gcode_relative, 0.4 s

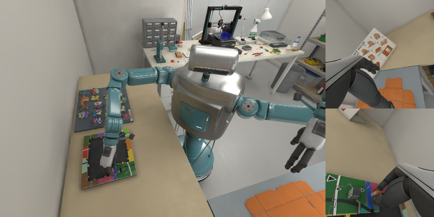R 686 -156 840, 3 2 -100, 94 35 4, 2, tips 15 34 125, 16 57 126, 7 45 65. L 360 421 1127, 0 0 -100, -100 0 0, 96, tips 15 12 123, 21 -106 124, 4 -106 125. Base. Camera 863 223 1578, -62 -40 -68, -58 81 5

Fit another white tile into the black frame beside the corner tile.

T1 G91 G1 X0.3 Y0.2 Z-8.2 A-0.1 B0.0 C-0.2 S0.0
